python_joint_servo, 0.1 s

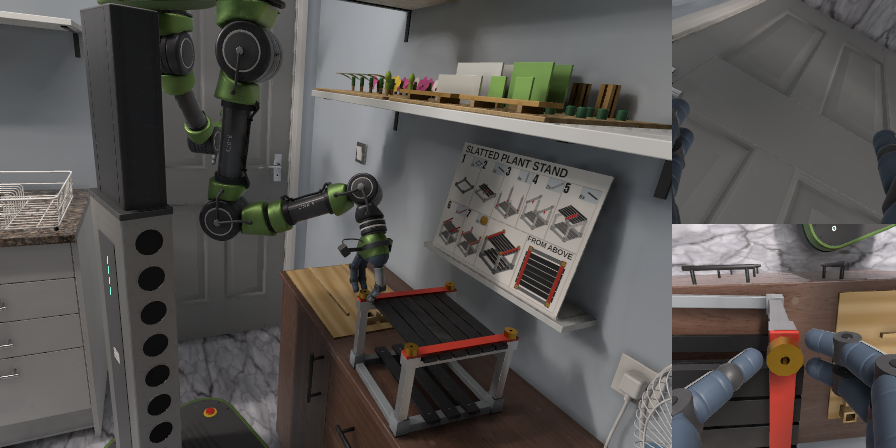R joints 50 -14 127 -28 -91 -131, 245 -479 1010, 2 9 -100, 26 96 9, 30, tips 0 -24 145, 12 23 146, -12 23 146. L joints 41 37 76 -30 -114 -46, 531 686 1111, 33 34 -88, -94 6 -33, 126, tips 0 75 145, 12 -74 147, -12 -74 147. Torso joints 771. Base. Camera -440 -1066 1471, 66 68 -32, 73 -67 8
right.servo_j([0.873, -0.245, 2.217, -0.487, -1.595, -2.289])
right.gripper.move(0.030)
right.move_thumb(0.000, -0.024, 0.145)
right.move_index(0.012, 0.023, 0.146)
right.move_middle(-0.012, 0.023, 0.146)
left.servo_j([0.715, 0.637, 1.329, -0.522, -1.982, -0.800])
left.gripper.move(0.126)
left.move_thumb(0.000, 0.075, 0.145)
left.move_index(0.012, -0.074, 0.147)
left.move_middle(-0.012, -0.074, 0.147)
torso.move(0.771)
base.move(0.000, 0.000, 0.000)

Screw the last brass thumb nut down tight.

right.servo_j([0.956, -0.295, 2.255, -0.172, -1.370, -2.867])
right.gripper.move(0.023)
right.move_thumb(0.000, -0.020, 0.145)
right.move_index(0.012, 0.020, 0.146)
right.move_middle(-0.012, 0.019, 0.146)
left.servo_j([0.715, 0.638, 1.328, -0.522, -1.982, -0.799])
